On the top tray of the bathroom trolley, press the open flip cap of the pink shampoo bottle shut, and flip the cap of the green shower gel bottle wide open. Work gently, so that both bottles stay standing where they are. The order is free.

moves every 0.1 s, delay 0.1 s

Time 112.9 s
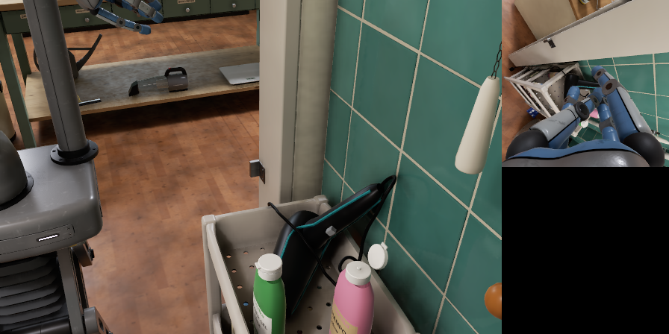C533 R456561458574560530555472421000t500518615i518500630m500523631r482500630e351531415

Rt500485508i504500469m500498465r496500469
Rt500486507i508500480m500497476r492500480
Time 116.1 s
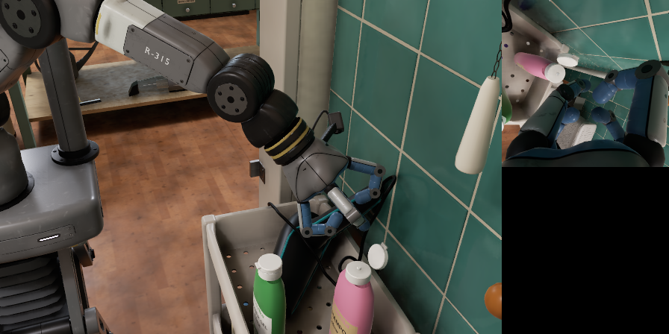C533 R535603375566571476504465406006t500500623i519500591m500519591r481500591e435545411

hold
hold
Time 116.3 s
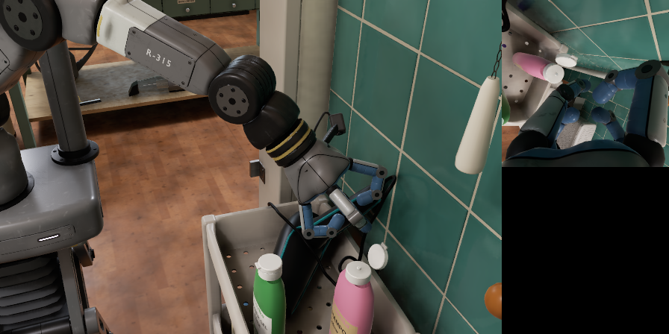C533 R535603374567571476504465406006t500500623i519500591m500519591r481500591e434545411

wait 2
R498496502
hold
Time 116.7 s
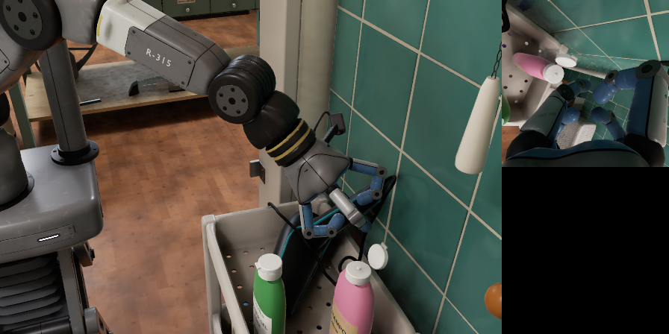C533 R535603375567571476504465406006t500500623i519500591m500519591r481500591e434545411

hold
hold
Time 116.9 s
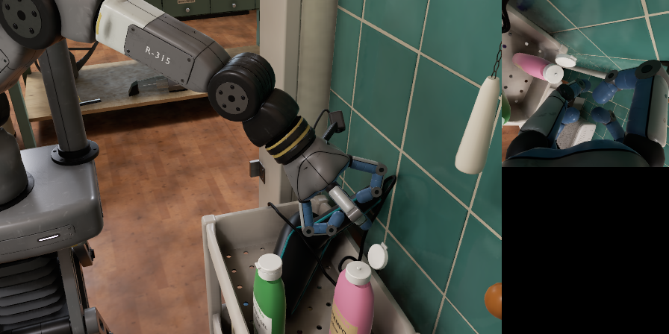C533 R535603375567571476504465406006t500500623i519500591m500519591r481500591e434545411

R505504502
R513509504499500501500
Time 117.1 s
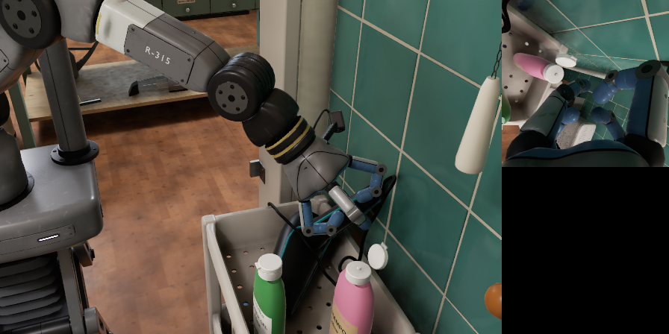C533 R535603375567571476504465406006t500500623i519500591m500519591r481500591e434545411

R518512506
R520513507
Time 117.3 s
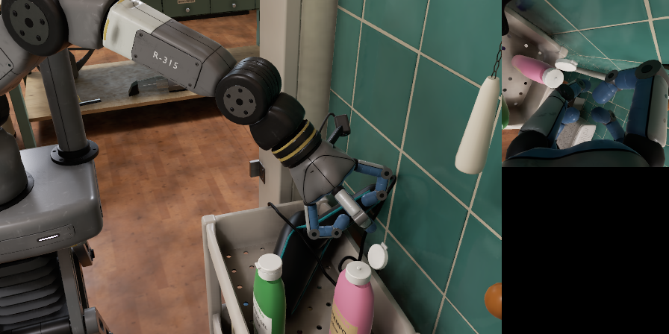C533 R539606376566571476504464407006t500500623i519500591m500519591r481500591e439551411

R519513507
R517513506
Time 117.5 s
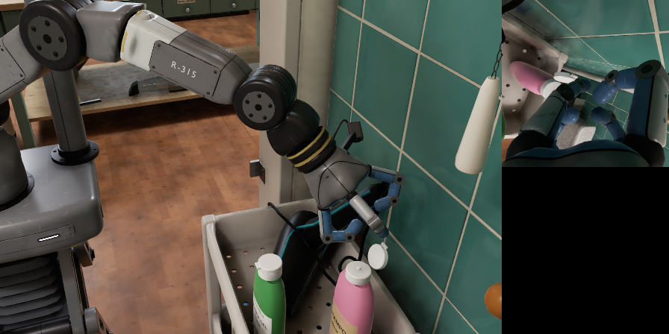C533 R543608377566571476504464407006t500500623i519500591m500519591r481500591e441554411

R507512503
R497511500
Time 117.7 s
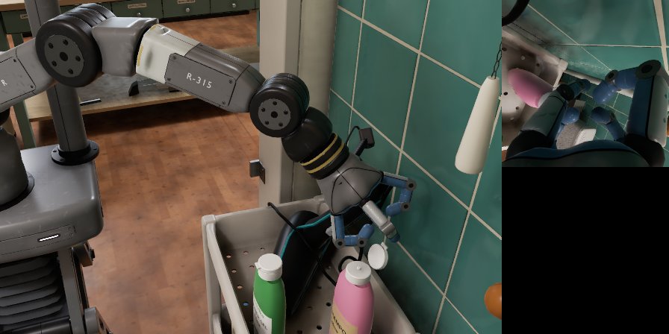C533 R547612378566571476504464407006t500500623i519500591m500519591r481500591e444559412

R491505498
R489500497
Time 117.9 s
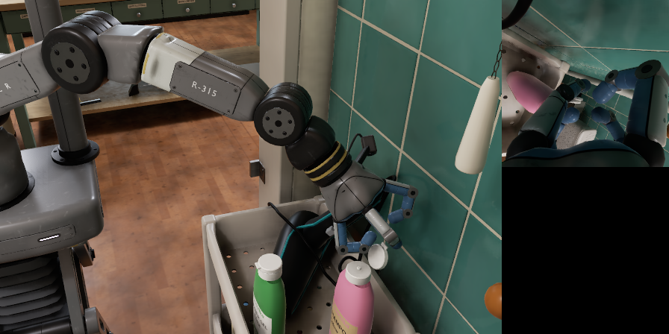C533 R547615378566571476504464407006t500500623i519500591m500519591r481500591e444560411

R488495497
R487493497
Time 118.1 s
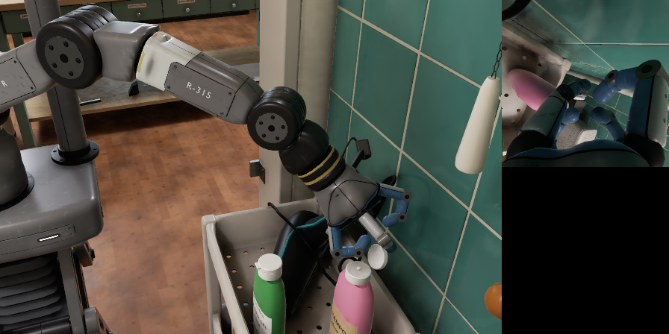C533 R545615377566571476504464407006t500500623i519500591m500519591r481500591e443558411

R486494496
R486495496
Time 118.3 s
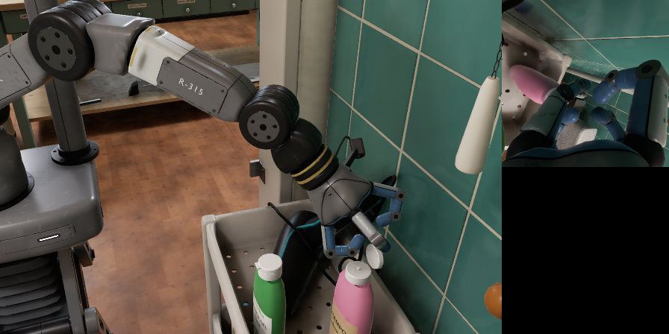C533 R542614377566571476504464407006t500500623i519500591m500519591r481500591e441555411

R485497496
R485500496
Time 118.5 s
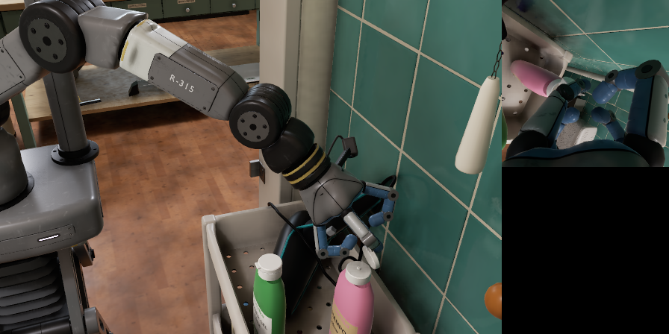C533 R540613375566571476504464407006t500500623i519500591m500519591r481500591e440552411

R486502496
R487504496
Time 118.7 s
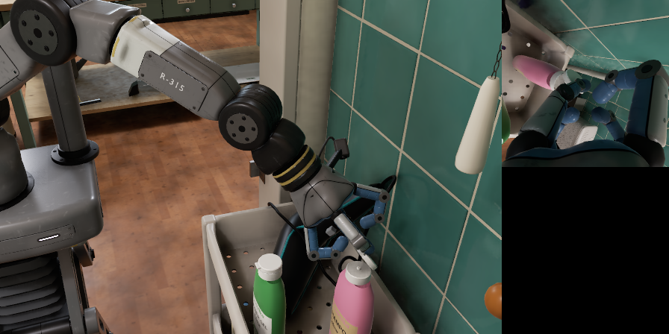C533 R537613374566571476504464407006t500500623i519500591m500519591r481500591e438550410

R490507497
R494509499
